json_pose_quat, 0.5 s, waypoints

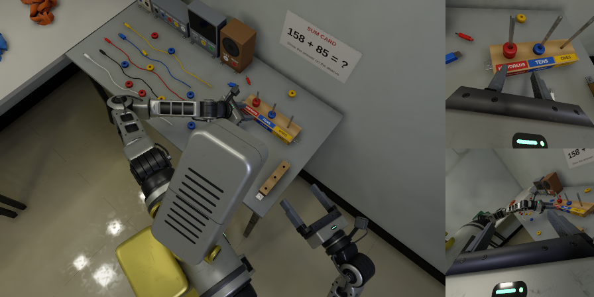R 330 -62 320, 4 100 -7, 90 -7 -44, 110. L 472 331 61, 76 -11 -64, -14 -99 0, 50. Base. Camera 45 -114 1092, 23 33 -92, 83 -56 1
{"right": {"position": [0.330, -0.062, 0.320], "rotation": [0.570, -0.629, -0.374, -0.374], "gripper": 0.110}, "left": {"position": [0.472, 0.331, 0.061], "rotation": [0.032, 0.904, -0.062, 0.422], "gripper": 0.050}, "base": [0.000, 0.000, 0.000]}

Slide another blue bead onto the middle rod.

{"right": {"position": [0.331, -0.062, 0.320]}, "left": {"position": [0.366, 0.487, 0.053], "rotation": [-0.039, 0.903, 0.082, 0.419]}}
